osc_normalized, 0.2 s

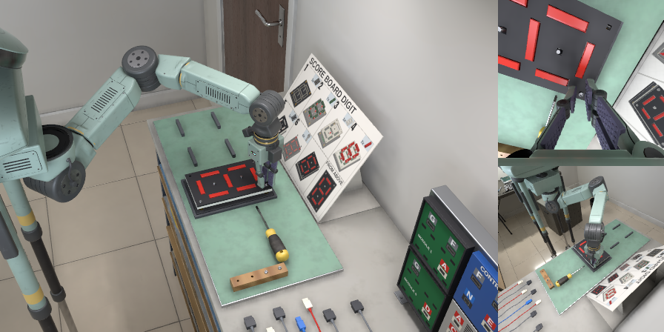R 756 -67 67, 0 0 -100, 94 34 0, 15. Base. Camera 333 -1082 1115, 26 69 -67, 94 -34 0

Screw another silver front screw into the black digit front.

[-0.002, 0.000, -0.003, 0.000, 0.000, -0.005, 0.99, 0.000, 0.000, 0.000]
